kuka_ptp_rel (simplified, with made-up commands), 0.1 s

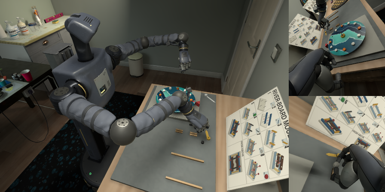R joints 91 18 -96 82 55 -71 83, 662 -24 53, 2 10 -100, 99 -16 0, 4, tips 17 33 106, 19 59 108, 7 44 66, -10 42 59, -21 41 53. L joints 69 74 -55 89 114 -83 -55, 504 388 130, 0 0 -100, -35 94 0, 14, tips 18 -27 106, 17 -67 107, 7 -43 74, -10 -40 66, -21 -39 60. Torso joints 637. Base. Camera 609 -623 742, -28 72 -64, 95 32 -5

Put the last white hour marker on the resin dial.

R: PTP_REL {A1 0.16, A2 -1.12, A3 0.04, A4 0.42, A5 0.61, A6 1.28, A7 -2.33}
R: GRIP(1.4)
L: PTP_REL {A1 -0.02, A2 -0.01, A3 0.00, A4 -0.05, A5 0.01, A6 0.00, A7 -0.05}
L: GRIP(13.4)
